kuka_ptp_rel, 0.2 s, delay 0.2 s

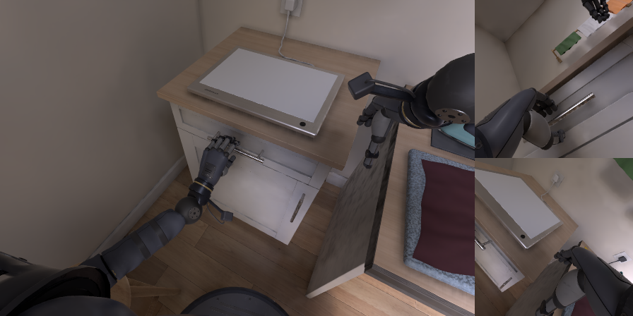R joints 78 47 -64 126 -123 98 -111, 492 -155 902, 0 0 -100, 100 0 0, 96, tips 15 -12 123, 21 106 124, 4 106 125, -13 107 122, -28 104 102. L joints -3 26 -30 99 59 28 -39, 549 144 707, 90 -23 -37, -36 9 -93, 40, tips 15 -20 125, 21 -74 125, 4 -74 125, -12 -75 122, -28 -77 109. Torso joints 539. Base. Head 15 52. Camera 123 19 1243, 59 16 -79, 26 -97 0

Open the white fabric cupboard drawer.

L: PTP_REL {A1 0.15, A2 -0.04, A3 -0.03, A4 -0.18, A5 -0.05, A6 -0.01, A7 0.10}
L: GRIP(39.5)
